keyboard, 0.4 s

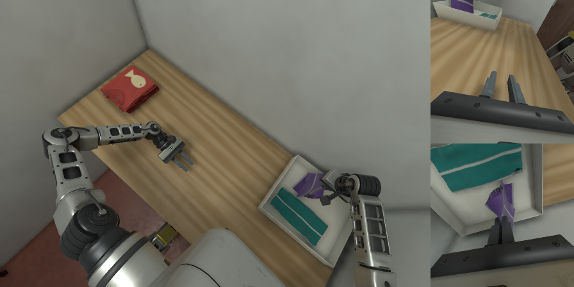R 476 713 102, 13 98 13, -71 0 70, 3. L -56 816 196, 70 42 -58, -64 0 -77, 25. Base. Camera 1653, 7 94 35, 100 -8 0

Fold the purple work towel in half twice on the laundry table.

-
